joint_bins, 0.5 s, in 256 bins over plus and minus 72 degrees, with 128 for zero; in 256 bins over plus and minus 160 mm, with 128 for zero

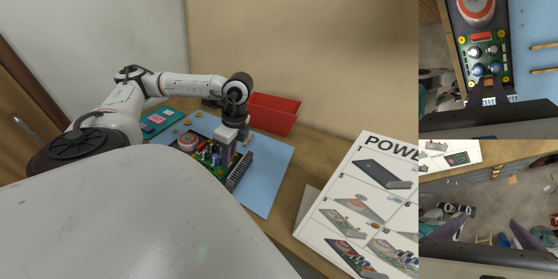R joints 30 116 -7 120 123 -100 24, 275 -416 216, 0 0 -100, 0 -100 0, 128. L joints 85 74 -79 129 -88 96 -14, 341 304 52, 0 1 -100, 93 36 0, 25. Torso joints 363. Base. Head 58 42. Camera 115 71 439, 40 63 -67, 84 -54 0

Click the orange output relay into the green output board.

128 128 128 128 128 128 128 255 128 128 128 128 128 128 127 72 128 128 128 128 128 128
